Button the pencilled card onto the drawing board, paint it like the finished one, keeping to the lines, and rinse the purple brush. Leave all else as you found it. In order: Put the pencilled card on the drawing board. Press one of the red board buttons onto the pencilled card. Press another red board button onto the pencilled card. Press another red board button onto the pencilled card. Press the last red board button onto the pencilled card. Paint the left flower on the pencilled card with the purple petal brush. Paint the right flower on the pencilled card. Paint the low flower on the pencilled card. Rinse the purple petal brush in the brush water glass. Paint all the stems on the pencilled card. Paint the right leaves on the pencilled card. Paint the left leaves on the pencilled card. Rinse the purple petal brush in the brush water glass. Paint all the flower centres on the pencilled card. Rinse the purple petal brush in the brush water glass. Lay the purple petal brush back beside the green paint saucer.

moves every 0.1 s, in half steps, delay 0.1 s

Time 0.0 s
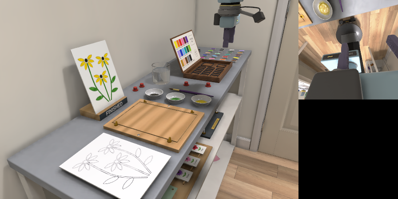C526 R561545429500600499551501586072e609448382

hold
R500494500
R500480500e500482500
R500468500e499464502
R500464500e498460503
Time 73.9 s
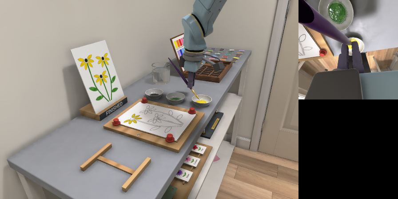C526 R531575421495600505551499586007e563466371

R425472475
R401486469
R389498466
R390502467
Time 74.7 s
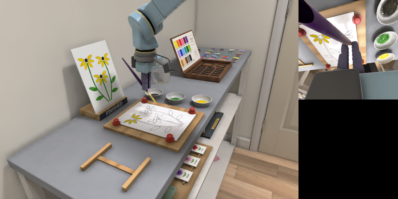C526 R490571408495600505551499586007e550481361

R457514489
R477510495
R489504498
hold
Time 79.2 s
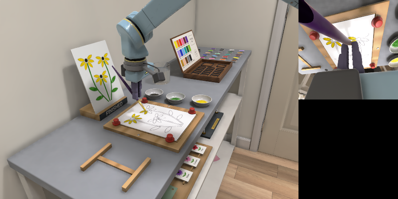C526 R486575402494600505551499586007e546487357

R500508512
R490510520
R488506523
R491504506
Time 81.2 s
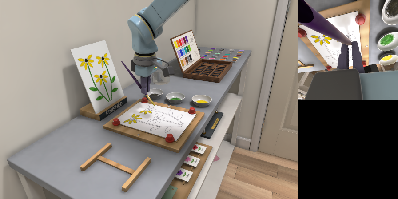C526 R493573408494600504551499586007e549483359

R511500502
hold
hold
R513494506
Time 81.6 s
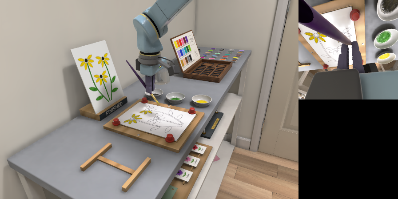C526 R496573408495600504551499586007e550480360

R531490511
R562486519
R588488526
R607492534
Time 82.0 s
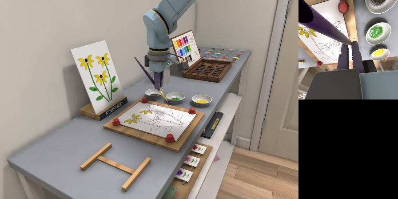C526 R508570412494600505551499586007e556472362

R611498534e542454523
R602510530
R585522527
R553534518
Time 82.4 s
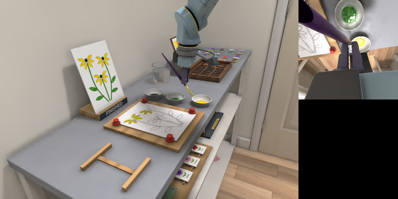C526 R530572419494600504551499586007e564465368

R523538508
R505532503
R498518503
R493506503
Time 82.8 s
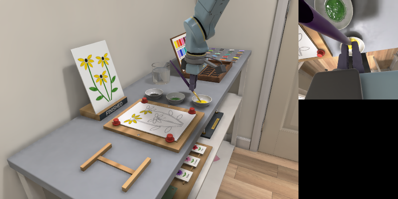C526 R532578421495600504551499586007e563466372

R492496505
R493478503
R488462497
R462458485
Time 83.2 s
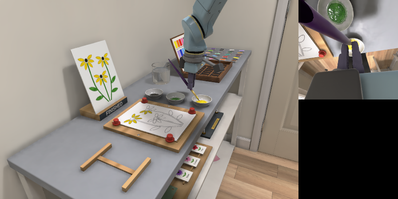C526 R531576421495600504551499586007e563466372

R434466476
R408482469
R391494465e456546464
R384504465
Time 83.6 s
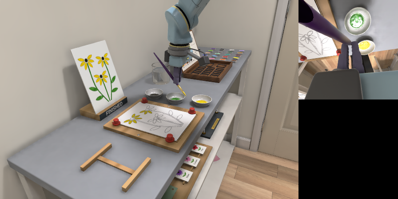C526 R512570415495600505551499586007e558471363

R390508467
R406512472
R424516477
R452514486
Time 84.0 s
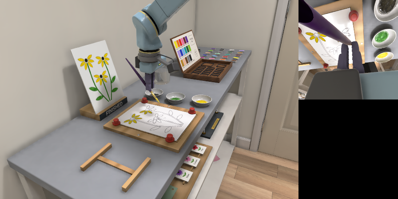C526 R492572408495600505551499586007e549483360

R474512493
hold
hold
hold
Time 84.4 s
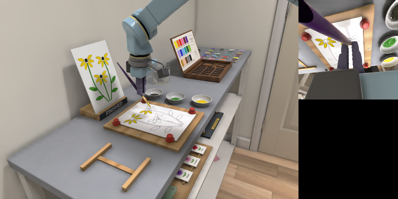C526 R488574407495600504551499586007e547485360

hold
R498504499
R500508500
R502510504
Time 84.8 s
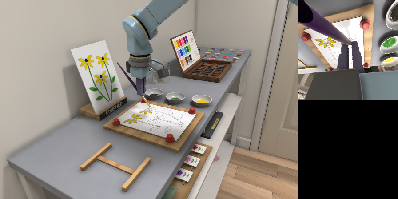C526 R488575407495600504551499586007e547486360

R508510505
R516508505
R519506503
R507502504
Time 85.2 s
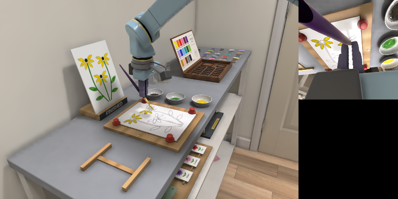C526 R491576408494600504551499586007e548485361

R489502502
R483502501
R486500500
R485500497
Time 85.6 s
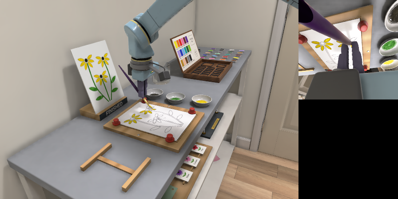C526 R489577408495600504551499586007e547486361

R482500495
R494500498
R511500502
R522500500
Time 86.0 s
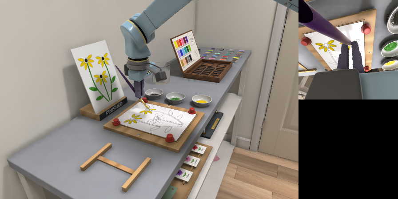C526 R487576408495600504551499586007e546488361

R522500495e508486488
R517492496e508488488
R509486501
R491490511
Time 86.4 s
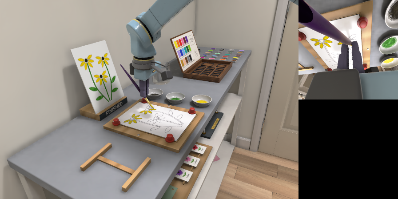C526 R491575408494600505551499586007e548484360

R476498515
R481508514
R498508511
R511508517
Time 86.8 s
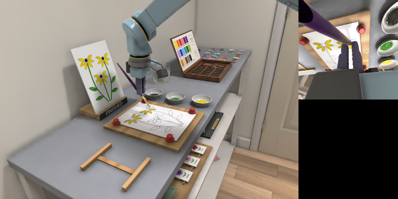C526 R488576410495600504551499586007e546487362

R513506520
R504504505
R494500484
R487500480
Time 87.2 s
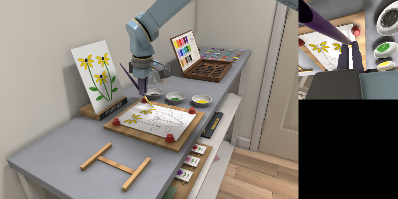C526 R489576411495600504551499586007e546487363

R489500488
R485502493
R484500495
R496500507
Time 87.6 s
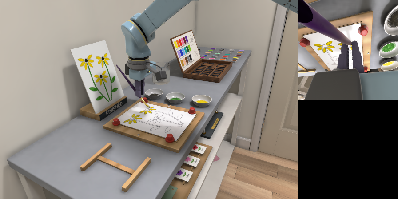C526 R486577409495600505551499586007e546488362

R511498519
R517498521
R518498512
R515494503
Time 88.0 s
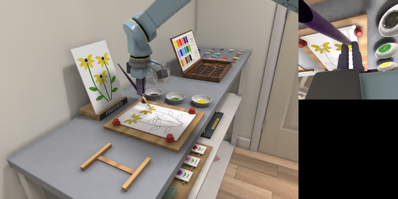C526 R489576413495600504551499586007e546487364

R508488495
R488490500
R471496508
R475506505
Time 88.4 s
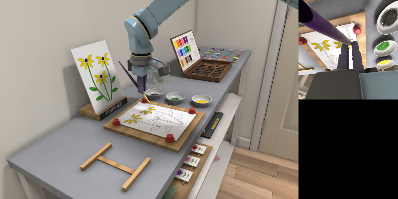C526 R488574412495600505551499586007e547486364

R487512494
R489508483
R487506480
R498504492
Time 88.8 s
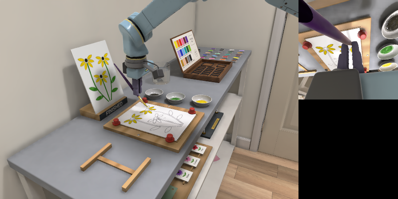C526 R484576410495600504551499586007e545490364

R511502509e499500497
R512500518e501498503
R508500517
R502500518
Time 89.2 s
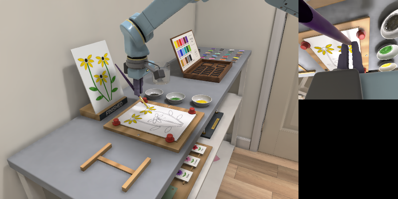C526 R486577412495600504551499586007e545490364

R498500518
R493500503
R490500486
R489500476
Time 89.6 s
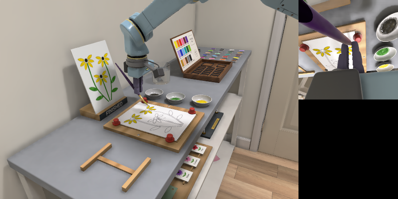C526 R485576414495600504551499586007e545491366

R494500480
R503492485
R507486490
R505490496
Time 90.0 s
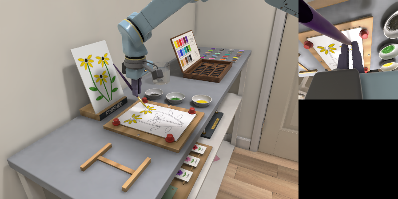C526 R484575410494600504551499586007e545490363

R503498499
hold
hold
R512494503
R527486506
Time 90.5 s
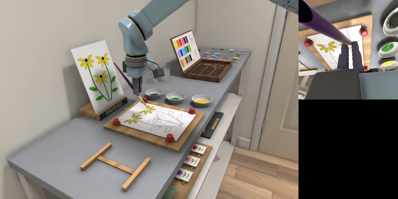C526 R485575410495600504551499586007e545489363

R555480512
R580480516
R601484520
R610490521e544440505
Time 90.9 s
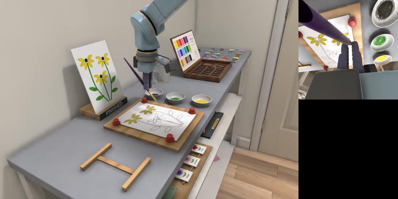C526 R496571412494600504551499586007e551480363

R613498524e544446509
R613502524
R603512521
R585524517
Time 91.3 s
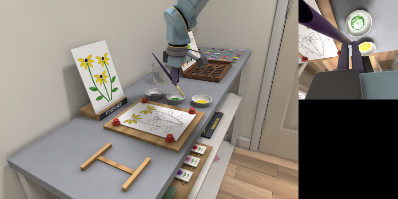C526 R520570418494600505551499586007e561467366

R553534510
R523538505
R503532502
R496518502
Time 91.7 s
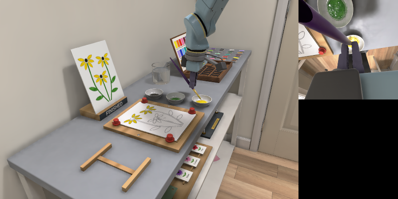C526 R533578420495600504551499586007e563466372

R494506506
R492498505
R494480501
R492462495
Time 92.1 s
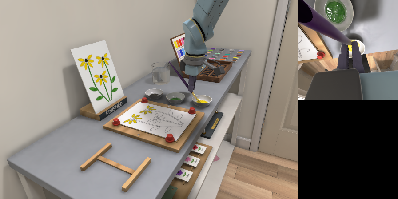C526 R532579421495600504551499586007e562467372

R474458478
R450464460e496500452
R426480445e481516445
R412492438e473528447
